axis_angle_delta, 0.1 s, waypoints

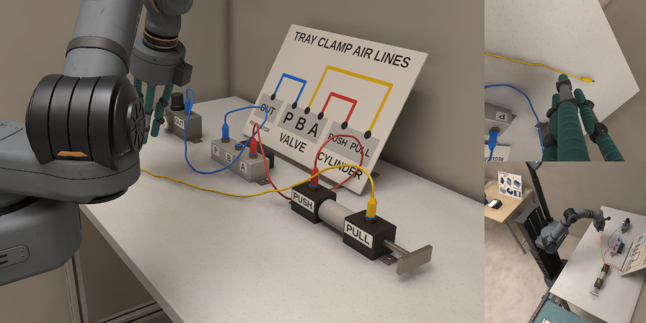R 406 305 951, -8 31 -95, -100 1 8, 28. Camera -9 -689 1334, 51 77 -39, 84 -55 0

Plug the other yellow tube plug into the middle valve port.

position: -1.1 2.7 -1.4; rotation: 0.83 0.49 -0.28 4.7
